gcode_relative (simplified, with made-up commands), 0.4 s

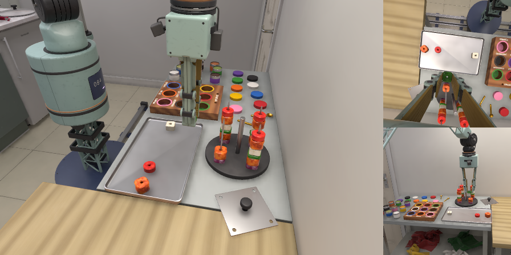R 675 -466 1028, -1 0 -100, 4 100 0, 32. Camera 768 -981 1365, -14 79 -59, 98 18 1

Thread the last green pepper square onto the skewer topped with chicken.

G91 G1 X69.2 Y3.1 Z29.0 A-0.1 B0.2 C-2.3 S29.6
